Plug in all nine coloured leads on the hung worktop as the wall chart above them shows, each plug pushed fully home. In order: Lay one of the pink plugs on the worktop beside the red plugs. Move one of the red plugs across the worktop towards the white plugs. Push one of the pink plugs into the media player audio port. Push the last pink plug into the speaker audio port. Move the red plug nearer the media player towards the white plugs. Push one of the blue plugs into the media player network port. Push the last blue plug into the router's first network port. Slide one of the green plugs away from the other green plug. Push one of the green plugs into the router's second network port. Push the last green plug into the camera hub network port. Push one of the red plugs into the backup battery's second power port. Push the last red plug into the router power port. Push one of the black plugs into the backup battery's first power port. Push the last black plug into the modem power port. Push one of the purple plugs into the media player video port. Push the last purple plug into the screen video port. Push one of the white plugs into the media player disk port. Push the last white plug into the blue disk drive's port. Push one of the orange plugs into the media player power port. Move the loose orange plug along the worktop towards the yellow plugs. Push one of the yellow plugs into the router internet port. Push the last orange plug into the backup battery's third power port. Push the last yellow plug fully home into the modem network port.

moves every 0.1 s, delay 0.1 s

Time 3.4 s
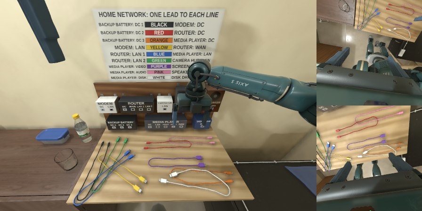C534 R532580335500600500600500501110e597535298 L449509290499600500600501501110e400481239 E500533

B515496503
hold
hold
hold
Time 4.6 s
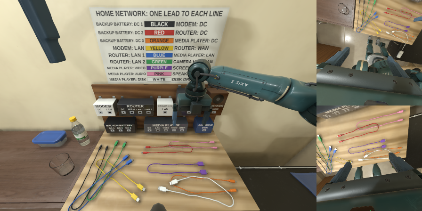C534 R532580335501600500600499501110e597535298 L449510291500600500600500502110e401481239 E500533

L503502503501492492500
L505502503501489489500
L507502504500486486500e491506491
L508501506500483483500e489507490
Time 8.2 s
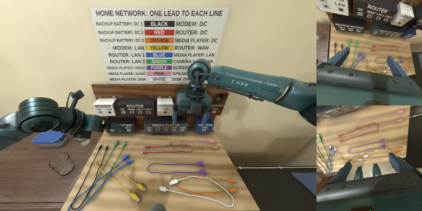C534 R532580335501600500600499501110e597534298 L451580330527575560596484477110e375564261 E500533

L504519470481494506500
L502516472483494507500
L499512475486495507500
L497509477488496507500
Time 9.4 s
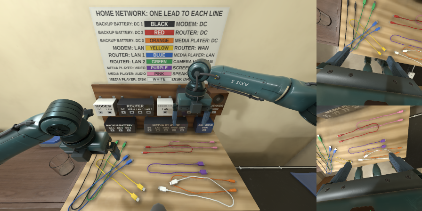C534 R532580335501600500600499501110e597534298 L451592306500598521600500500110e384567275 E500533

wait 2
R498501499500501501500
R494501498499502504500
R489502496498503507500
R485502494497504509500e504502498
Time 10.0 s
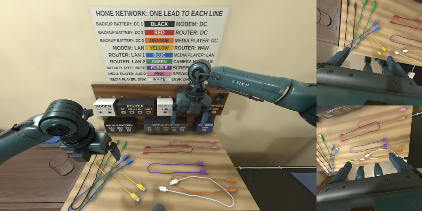C534 R531580334497600499600503499110e597535298 L451592306500598521600499500110e384567275 E500533

R481502492496506511500e502501499
R477500491495508514500e504503498
R473499489494510517500e506506497
R470496488492512519500e506507497
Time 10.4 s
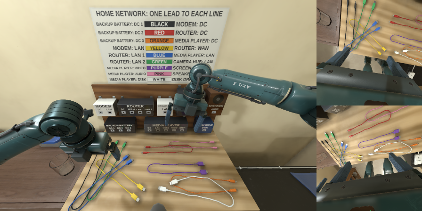C534 R522581330479598494597520488110e598536298 L451592306500598521600499500110e384567275 E500533

R467492486490514520500e506508497
R466487486487516522500e507507496
R465482487484518524500e510509494
R465477488482520525500e508510495
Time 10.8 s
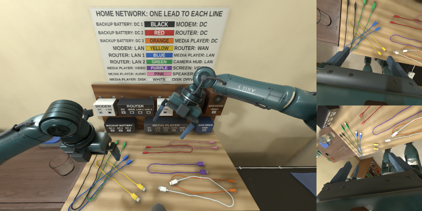C534 R508577325449585487582544463110e601539296 L451592306500598521600499500110e384567275 E500533

R466471490478522526500e509510494
R469465494475523527500e510511493
R474461499472523527500e510512493 L500500500
R480457505468524528500e509512493
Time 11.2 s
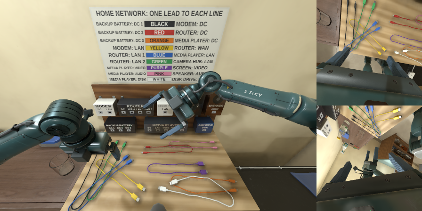C534 R494564321417554485545549425110e605543294 L451592306500598521600499500110e384567275 E500533

R487456511465525528500e511511491
R494456517461526529500e511513490
R501456523458525529500e511512490
R509459529454524530500e509512491
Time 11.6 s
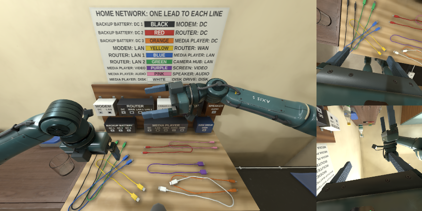C534 R489546326401513502499508400110e609548291 L451592306500598521600499500110e384567275 E500533

R516464534450522531500
R522471536448521532500
R526480536446519534500
R531491535445518535500
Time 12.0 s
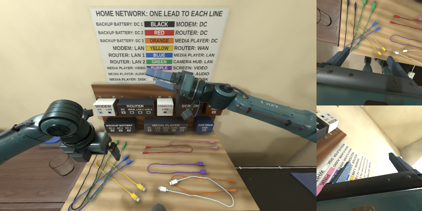C534 R496531340409484537482434427110e612552287 L451592306500598521600499500110e384567275 E500533

R534505533444518535500
R535517528445518534500e506507493
R535529522446518532500e506505493
R535538514448519531500e504509493
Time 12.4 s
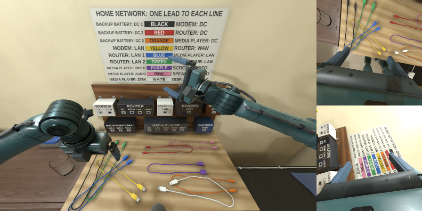C534 R510534354432490572516401501110e614557284 L451592306500598521600499500110e384567275 E500533

R533546505449520529500e504510493
R531550495452521526500e505506493
R529553486454522523500e505506493
R527553478457522519500e502508494
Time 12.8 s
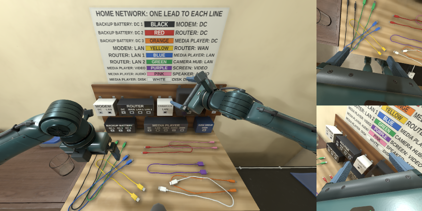C534 R524554354453526584560439552110e617560281 L451592306500598521600499500110e384567275 E500533

R526550471459523515500
R524546465463522512500
R523541461466522509500
R522536459468521505500e502505496
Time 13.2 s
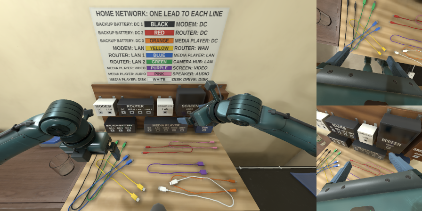C534 R535575341470564571586486549110e618563278 L451592306500598521600499500110e384567275 E500533

R521530459471519502500e501505497
R520525460475518500500e501505497
R520520462478516499500e501503496
R518515465481514498500e502502496
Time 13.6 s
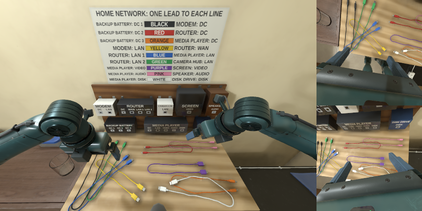C534 R544587324484587546597504525110e619564276 L451592306500598521600499500110e384567275 E500533

R516511469484513496500e501501499
R515508473487511496500e499501499
R512506478489508496500e500502499
R510504483492506497500e499502499
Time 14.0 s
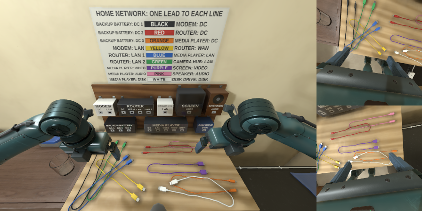C534 R551591311495596528600503507110e620565274 L451592306500598521600499500110e384567275 E500533

R507502488494505498500
R504501492
R502501497498501499500
hold
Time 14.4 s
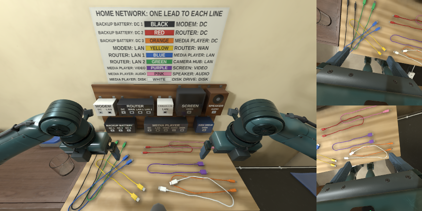C534 R554592306499598521600501501110e621566273 L451592306500598521600499500110e384567275 E500533

hold
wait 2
E500503
E500506
E500508
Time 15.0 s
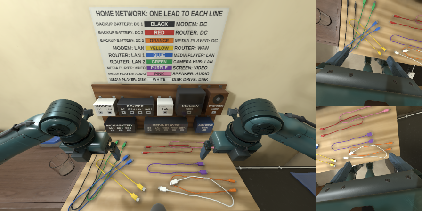C534 R554592306500598520600500501110e621566274 L451592306500598521600499500110e384567275 E500533

hold
hold
hold
hold
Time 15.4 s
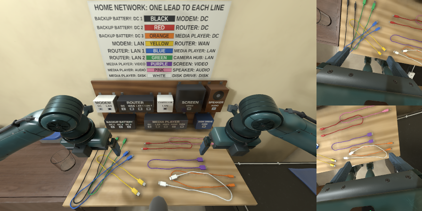C535 R554591307500598520600500501110e620565274 L451591306500598521600499500110e384566275 E500534

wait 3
R502502503501503500460 L495501503501500501460e494493496
R505506507502506500460e503496497 L489502507503499501460e488488488
R508511513502511500460e505494496 L478504513507499500460e480485474
R511514519503515499460e503497496 L469506518510500500460e474485464
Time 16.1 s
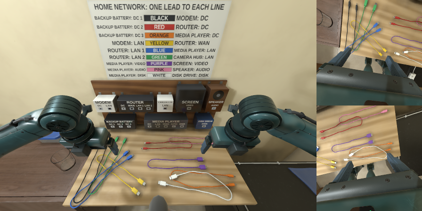C535 R555593308501598522600500496095e621565273 L449592307499597523600500501099e382564273 E500534

R513516522504518499460 L460507524512500500460e473485454
R513516522504518499460 L456508527513499499460e477484451
R514517522504519499460 L457507526513499500460
R514517522504519499465 L463506522511500500467
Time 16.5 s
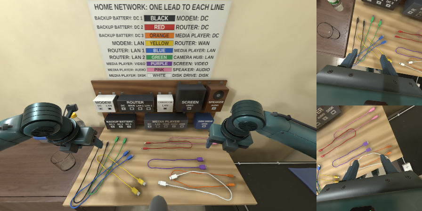C535 R560599317507596525596500472059e622565272 L433595317499592538600500501063e372557255 E500534

R514517522504519499500 L474503516508500500500
R514517522504518498500 L484502510505500500500
R514517522503518498500 L493501504503500500500
R514517522503518498500 L498501501
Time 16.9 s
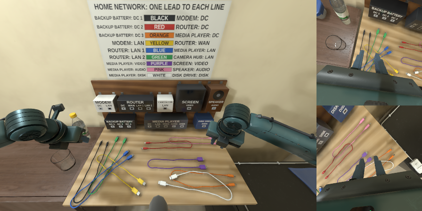C535 R566606326517595527585500447024e620568273 L421597324499587549600500501030e368551244 E500534

R515517522503519497500
R515517521503519497500
R514516520503518497500
R514516520503518497500
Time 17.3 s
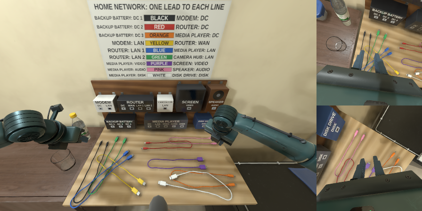C535 R572614335527593525567500426024e616572276 L421597324499587550600500501030e368551243 E500534

R514517521503518497500
R514517521502519497500
R514517520502519496500
R514517520502518496500
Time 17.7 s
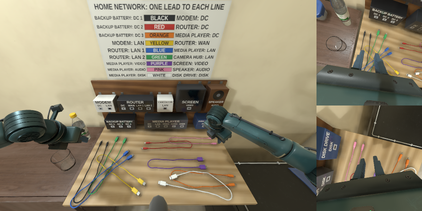C535 R578621344537591519545500411024e610576281 L421597324499587550600500501030e368551244 E500534

R513519520501518497500e482503514
R513521520501518497500
R512524518501517496500
R510526515501514497500
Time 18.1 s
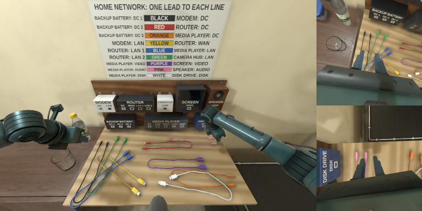C535 R583629353546588509519500402024e601578287 L421597324499587550600500501030e368551244 E500534

R507521511501510498500
R504514507501506499500
R502507503
hold
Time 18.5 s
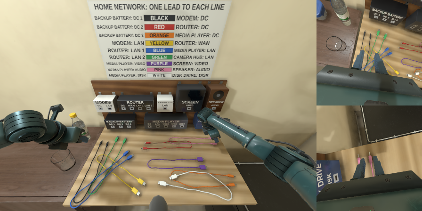C535 R587638358550587501502500400024e593581291 L421597324499587550600500501030e368551243 E500534

hold
hold
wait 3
R500501500500500500497
R499503500500501500497
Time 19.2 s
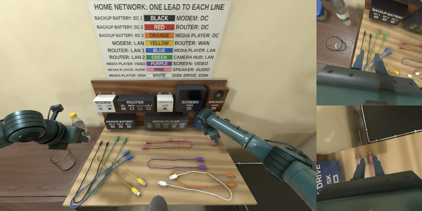C535 R587638358550587502502501400024e593581291 L421597324499587550600500501030e368551244 E500534

R499506500
R499506499
R499506499500501500500
R499506499
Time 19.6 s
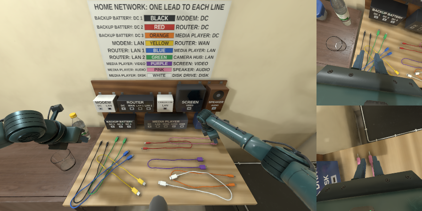C535 R587640358550587501501501400021e592582291 L421597324499587550600500501030e368551244 E500534

R499506500500501500500
R500505500
R500505500
R500506500
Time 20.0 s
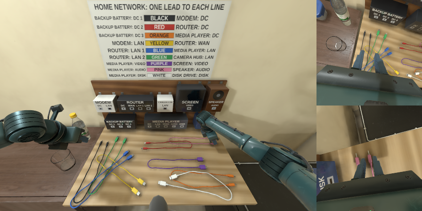C535 R586643358550587501500501400021e591583291 L421597324499587550600500501030e368551244 E500534

R499506500
R500506500
R500506500
R500506500
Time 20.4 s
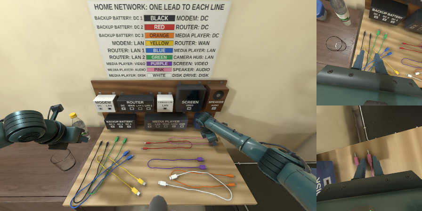C535 R586645358550587501500501400021e590583291 L421597324499587550600500501030e368551244 E500534

R500506500
R500506500
R500506500
R500500500
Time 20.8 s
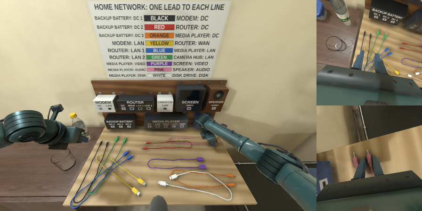C535 R586647358550587501500501400021e590584291 L421597324499587550600500501030e368551244 E500534

hold
hold
hold
hold
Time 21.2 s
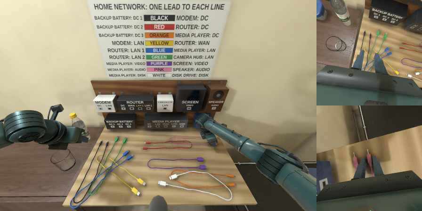C535 R586647358550587500500501400021e590584291 L421597324499587550600500501030e368551243 E500534

hold
R502499499
R503499499
R502501499
R501503500
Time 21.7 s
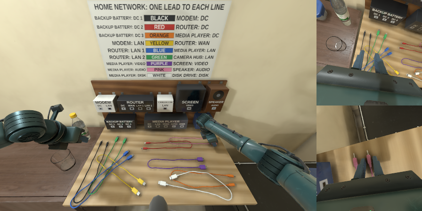C535 R587647357550587501500501400021e590584290 L421597324499587550600500501030e368551244 E500534

hold
R501502500500500500479
hold
hold
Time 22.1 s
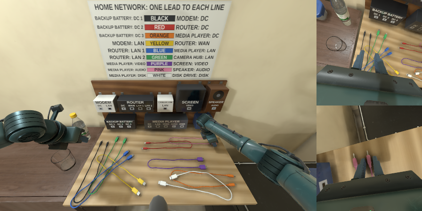C535 R587647357550587501500501400021e590584290 L421597324499587550600500501030e368551244 E500534

hold
R500502501500500500500
hold
hold
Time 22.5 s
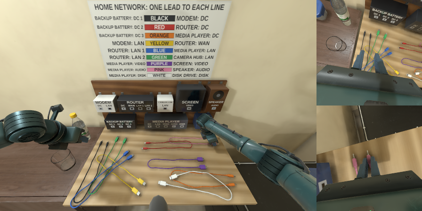C535 R587647357550587500500500400010e590584290 L421597324499587550600500501030e368551244 E500534

hold
R499497501500499500500
R497491500500497500500
R491487499500491500500
R484488498500485500500
R480490497500482500500
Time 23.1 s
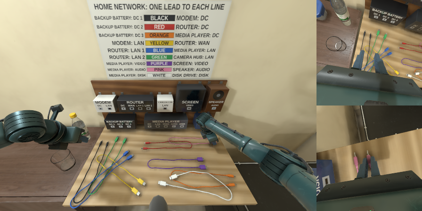C535 R585644357550587503506500400010e592584289 L421597324499587550600500501030e368551243 E500534

R480490497500481500500
R480490497500481500500
R480491497500481499500
R479491497500481499500e507495498
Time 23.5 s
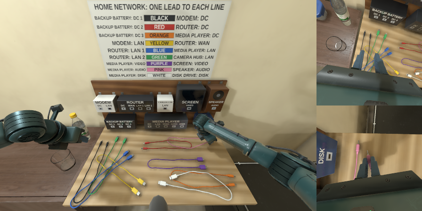C535 R577640356547587517533501406010e596583287 L421597324499587550600500501030e368551244 E500534

R479491497500481500500
R479490497500481501500
R478491497500481500500
R479490497500482500500
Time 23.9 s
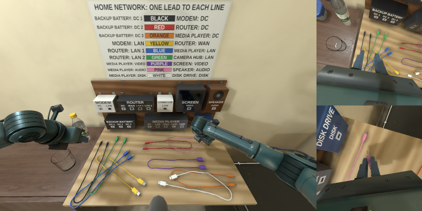C535 R568636354541586530558501419010e599582286 L421597324499587550600500501030e368551244 E500534

R478490497500481500500
R478491496500481500500
R478491496500481500500
R478491496500481500500e504493502
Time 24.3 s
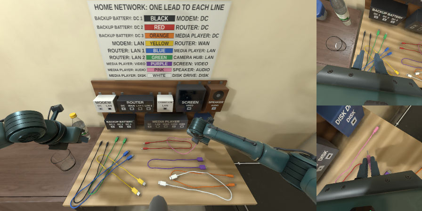C535 R560632353533586539576500435010e601581285 L421597324499587550600500501030e368551244 E500534

R478491496500481500500
R478492496500481500500
R478493496499481500500
R478495496500482500500
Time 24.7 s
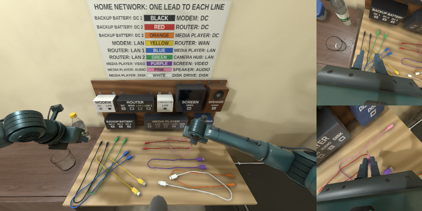C535 R549628351519586547593500462010e603578286 L421597324499587550600500501030e368551244 E500534

R477496497500481500500
R477498497500481500500
R477500496500481500500
R477502496500481500500
